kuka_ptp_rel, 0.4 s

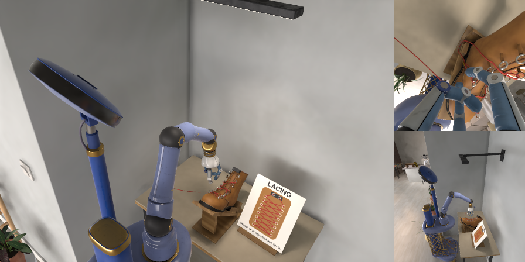R joints -25 23 -18 104 -1 57 100, 490 50 1032, -3 -13 -99, -1 -99 13, 30, tips 0 26 97, 20 11 147, -18 10 145. Torso joints 583. Base. Camera -517 -618 2174, 65 50 -57, 62 -79 2

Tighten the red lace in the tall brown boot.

PTP_REL {A1 -15.03, A2 15.46, A3 -5.40, A4 -7.08, A5 -15.49, A6 8.96, A7 21.37}
GRIP(32.4)
SET_thumb({thumb_x 0.0, thumb_y 1.6, thumb_z 1.9})
